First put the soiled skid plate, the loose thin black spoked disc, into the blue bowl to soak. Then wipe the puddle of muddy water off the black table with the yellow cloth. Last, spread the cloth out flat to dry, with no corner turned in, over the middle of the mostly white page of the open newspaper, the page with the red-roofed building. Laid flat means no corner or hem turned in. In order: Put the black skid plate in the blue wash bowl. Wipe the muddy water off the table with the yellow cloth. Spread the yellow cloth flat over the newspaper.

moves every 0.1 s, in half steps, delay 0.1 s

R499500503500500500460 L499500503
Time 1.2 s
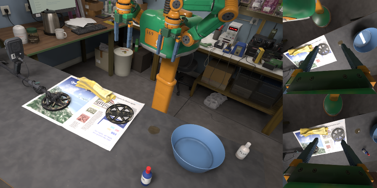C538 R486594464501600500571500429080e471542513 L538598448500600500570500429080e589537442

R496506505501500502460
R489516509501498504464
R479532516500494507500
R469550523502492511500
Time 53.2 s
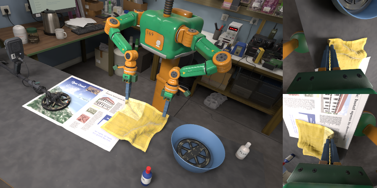C538 R498664443501597476543521588003e469583495 L545668419494598479458478412002e594584423

R497510481 L438524476
R496504476 L437518474
R497502478 L443516475
R498502482 L450516483
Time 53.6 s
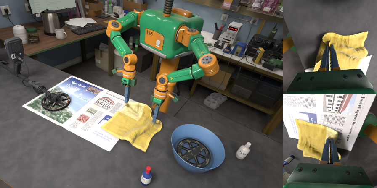C538 R497666439501597477542521588003e472586493 L533674414494598479458479412002e579587419

R500500486 L456518488
R501498490 L465516494
R501498494 L476514499
R501500497 L484510501500500500500
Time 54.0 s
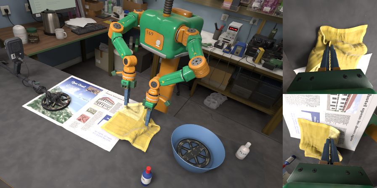C538 R497667435500597476542521588003e475587491 L524678412494598479458479412002e570590418

R502500499 L491508501
L494504502
hold
hold
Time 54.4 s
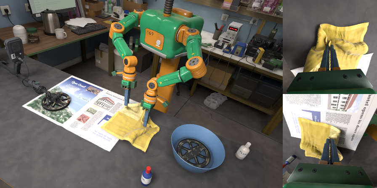C538 R498667434500597476542522588003e476588491 L523679412494598479458479412002e567591419

R498500501502500499500
R499500503
hold
L502500503
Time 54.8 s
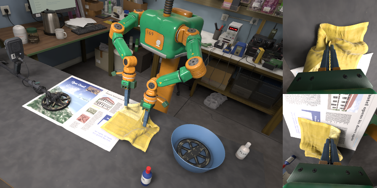C538 R498667434501597477542521588003e476588491 L522679412494598479458479412002e566591419

L508502512
L515504523
L526504536
L533506538
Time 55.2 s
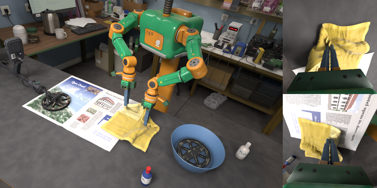C538 R497667434501597477542521588003e476588491 L524679414493597479458478412002e568591419

L525508512
R501498504 L511506483
L507504467
L507502464
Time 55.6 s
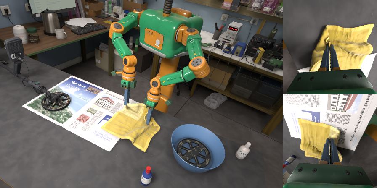C538 R497666435501597476542521588003e476588491 L527680415494598480458479412002e571591419

L519500489
L532502515
L531506518
L522506504502500499500
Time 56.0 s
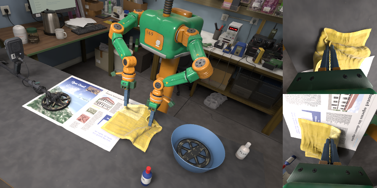C538 R497667434501597477542521588003e476588491 L530680414493598479458478412002e574591419

R502498506 L509504477
L500502457501500497500
L503498465
L514498488
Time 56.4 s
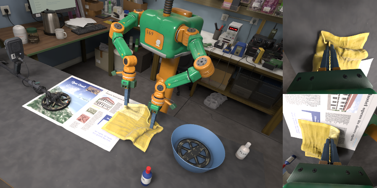C538 R497666435500597476542521588003e476588491 L531680409494598480458479412002e575590419

L525500512
L530504523
L521504503
L508504476
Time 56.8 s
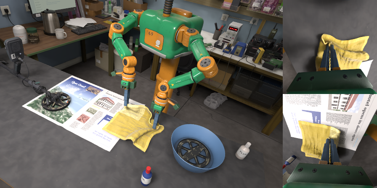C538 R497667434501597477542521588003e476588491 L535680409493598479458478412002e579590419

L502500463
L504498466
L516500492
L525502517
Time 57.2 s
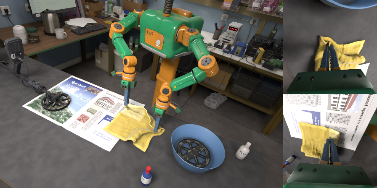C538 R497667434501597477542521588003e476588491 L537679403493598480458479412002e579589419

L523504506
L514502486
L506500472
L499500469
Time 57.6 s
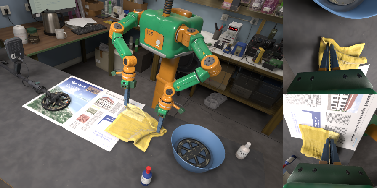C538 R497666435501597476542521588003e476588491 L540679403493598480458479412002e583588420

L496500479
hold
hold
hold
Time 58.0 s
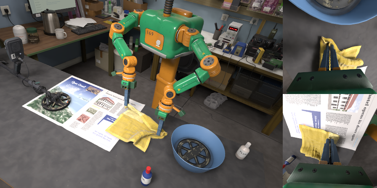C538 R497667434501597477542521588003e476588491 L539679399494598480458479412002e582588419

hold
R493492500 L497490502
R485482496498502501500 L489476502497500499500
R473468492496502505500 L481456503494500499500
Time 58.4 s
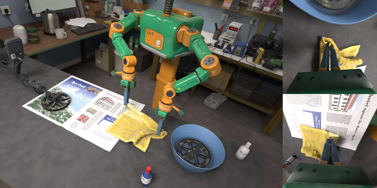C538 R496665434500597476543521588003e476588491 L539678399493598479458478412002e582588419

R459456489494500506500 L472436504493498500500
R450444483494500506500 L466418503492498498500
R443436480494502509500 L462406504490498499500
R440432478494502509500 L459404503490500499500
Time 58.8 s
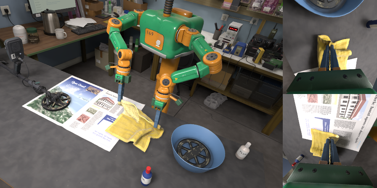C538 R487655430496596473542526587003e473583492 L533663399494596473458473413002e582584419

R438432476491502508500 L458404502488500501500
R434434477489502509500 L451408499487498502500e461464495
R431436479486502512500 L443412494483498504500e456462495
R423436482482502512500 L433420489478500507500
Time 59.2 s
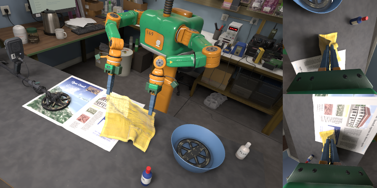C538 R473641424490594467541534584003e471577494 L523643398494593465459465415002e577577418

R418436482476500514500e477474523 L425428485475500509500
R413436481473500513500 L418432482473500513500
R411438482471500514500 L415434480471500514500
R411438482469500515500 L415436480469502515500
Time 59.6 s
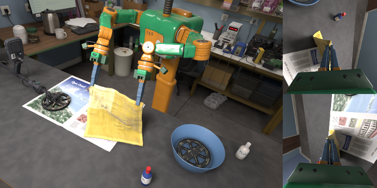C538 R455627419482586452538551577003e466571499 L507628394488585449463448423002e566571418

R414438483469500515500 L415438480469502515500
R423444486473502513500 L424444483474502515500
R435452488479502512500 L437450484477502513500
R454464492484500508500 L455462489482502509500
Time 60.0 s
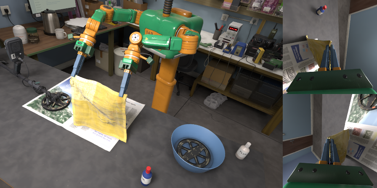C538 R437615415474572436532569565003e461571504 L489615390480572434468432434002e553568421

R472478494487500506500 L472476494488500508500e474492512
R489490498 L489488498493500504500
R499496503
hold
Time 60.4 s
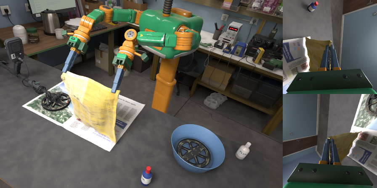C538 R431611414471567431529574560003e461571505 L484611389478567429471426440002e548566423

hold
hold
hold
R503500505498500501500
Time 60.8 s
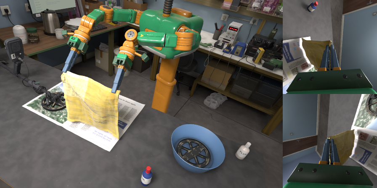C538 R431611414471567432530574560003e461571505 L484611388478567429471426440002e548566423

R505500504
hold
R505500504
hold
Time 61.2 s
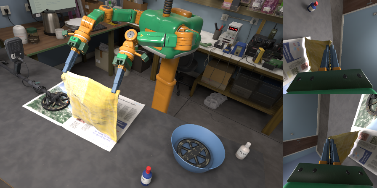C538 R431611414471567431529574560003e460571505 L484611388478567429471426440002e548566423

hold
hold
hold
hold
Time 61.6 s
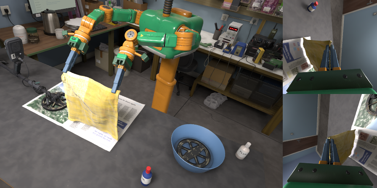C538 R431611414471567431529574560003e460571505 L484611388478567429471426440002e548566423

hold
hold
hold
hold
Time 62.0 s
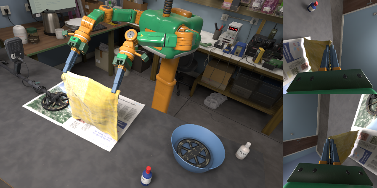C538 R431611414471567431529574560003e460571505 L484611388478567429471426440002e548566423

hold
hold
hold
hold
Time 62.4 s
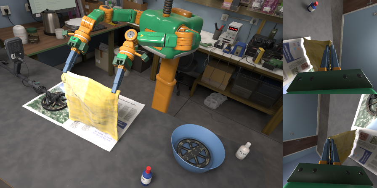C538 R431611414471567431529574560003e460571505 L484611388478567429471426440002e548566423

hold
hold
hold
hold
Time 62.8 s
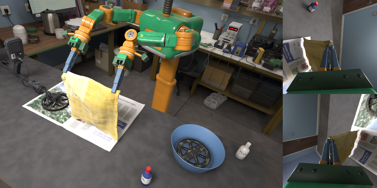C538 R431611414471567431529574560003e460571505 L484611388478567429471426440002e548566423

hold
hold
hold
hold
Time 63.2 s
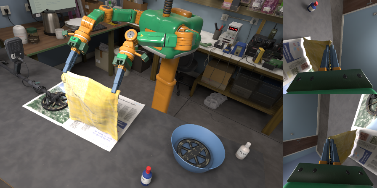C538 R431611414471567431529574560003e460571505 L484611388478567429471426440002e548566423

hold
hold
hold
hold
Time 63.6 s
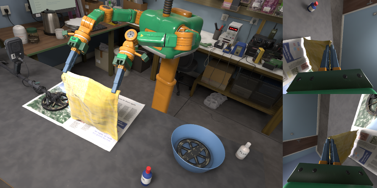C538 R431611414471567431529574560003e460571505 L484611388478567429471426440002e548566423

hold
hold
hold
R499500498497502502500 L497500495497500502500
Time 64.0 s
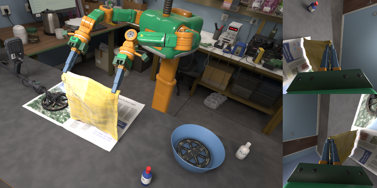C538 R431611414471567431529574560003e460571505 L484611388478567429471426440002e548566423

R493500493493502504500 L491500489492502503500
R486504490489502505500 L486504486489502505500
R484510491487502506500 L484510487487502506500
R492520506490502507500 L493520500490502507500
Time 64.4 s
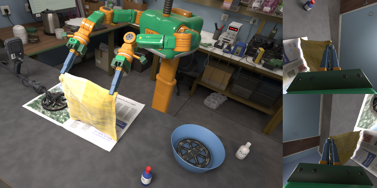C538 R429612411469562428528578556003e461573505 L481612386476562426472422444002e547567424

R503530522495502503500e486504522 L503530519495502503500
R518540546502502499500e478500536 L518540541502502499500
R529548562505500497500 L530550559507500496500
R536554569508500494500 L535554568509500496500
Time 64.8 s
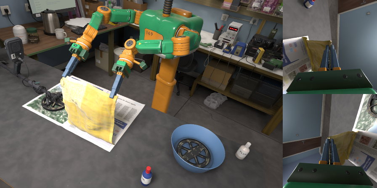C538 R430619417467560427528580554003e457574510 L483619390474560425472420446002e546570423

R536558572511500495500 L536556569509500496500
R535558571509500496500 L536556569508500494500
R535558568509500496500 L536558569510498493500e484522506
R535558568509500496500 L536558569510498493500e481522508
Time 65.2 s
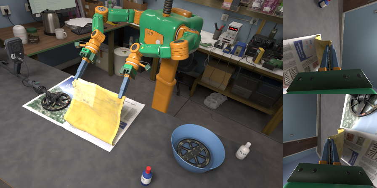C538 R438631432469565431530576558003e452577521 L490631405475565428470425442002e546575422

R535558568509500496500 L537556567508500494500
R533560564509500496500 L534556566509500496500
R531562561509500496500 L535560563509500496500
R529564558508500497500 L532562558507500496500
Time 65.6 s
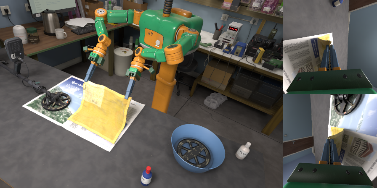C538 R445644446471570435532571562003e450583530 L497644419477570432468429437002e542581424

R528564553508500497500 L528564553507500496500
R526564550507500496500 L528564549508500497500
R524566547505500497500 L527564547508500497500
R524566544506500498500 L525564546507500496500
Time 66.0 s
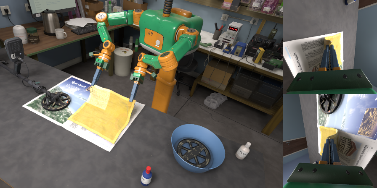C538 R450656456473573437534568565003e451590537 L502656429479573435467432435002e539592428

R524562544506500498500 L524562544505500497500e489540527
R522558541 L522558541506500498500
R519552536503500498500 L522552536
R516544528 L517542529
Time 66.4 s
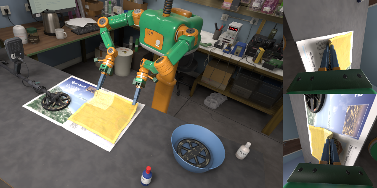C538 R455671466474575440534566567003e453597541 L507671440480575437466435432002e536602435

R514534522 L513532523
R510522515503500501500 L510522515
R506514508 L507514510
L505508504
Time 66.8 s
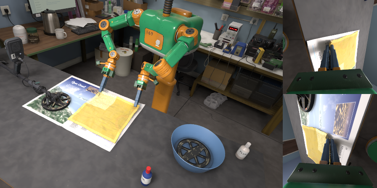C538 R457677470474576441534565568003e455601543 L510677444481576438466435432002e536608439

hold
L503500501502500499500
hold
hold
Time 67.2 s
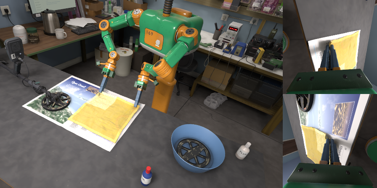C538 R457678470474576441535564568003e455602543 L510678444481576438465436432002e536608439

hold
hold
L503500498
R502498499
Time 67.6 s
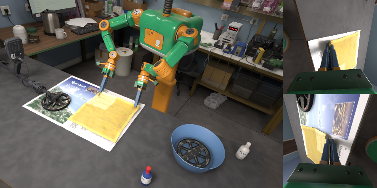C538 R457678470474576441534564568003e455602543 L510678444481576438465436432002e536608439

hold
hold
hold
R503500501500500500524 L503500501500500500524
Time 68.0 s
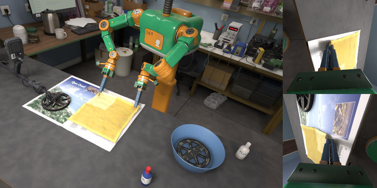C538 R457677470474576441534564568003e455601543 L510678444481576438465436432002e537608439

hold
hold
hold
L503500501
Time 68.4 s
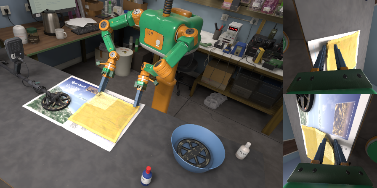C538 R457678470474576441535564568027e455601543 L510678444481576438465436432026e536608439

hold
R501496502 L506498501
R498496504 L509496499
R492494510 L517494496
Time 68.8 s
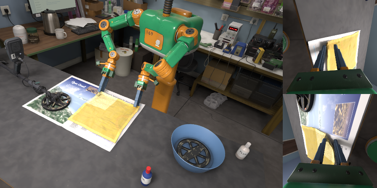C538 R457677470474576441535564568027e455601543 L510677444481576438465436432026e537608439

R483490518e494482513 L528492496
R476488525502500499500 L537488495503500501500
R473484528503500498500 L542484491504500499500
R472480523510500493500 L540480488511502498500
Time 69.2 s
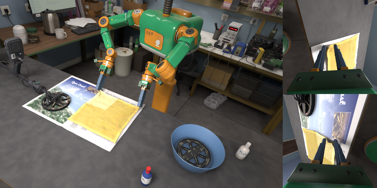C538 R452675475475577441535564569027e454598546 L516675443480577439465437431026e539607436

R475476517517498486500 L532476486521502496500
R479472509524496482500 L523472485528502496500e544436444
R483468504527496480500 L521470484532504493500e560430446
R486466504528498477500e489440462 L519468485536504493500e586436452
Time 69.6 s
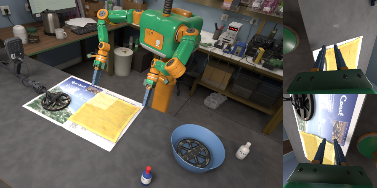C538 R447670478485586452539550577027e452587547 L522669440481587454462450422026e547598426

R486462504528498477500e494458466 L517466486537504495500e597440465
R488462503528496477500e497476466 L516464487533504495500e587442479
R491462501525496476500e500492467 L514466488533504495500
R497470502520496480500 L512472492528504496500
